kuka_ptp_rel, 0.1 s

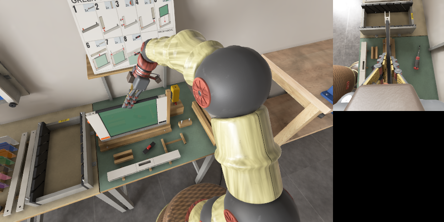R joints -4 0 35 83 33 64 -102, 576 176 286, -1 49 -87, 100 1 0, 9. Torso joints 156. Base. Head -19 52. Camera 49 168 860, 58 -20 -79, -32 -95 0

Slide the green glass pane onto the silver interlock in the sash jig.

PTP_REL {A1 0.00, A2 -0.02, A3 0.07, A4 0.06, A5 0.04, A6 -0.15, A7 -0.08}
GRIP(30.4)
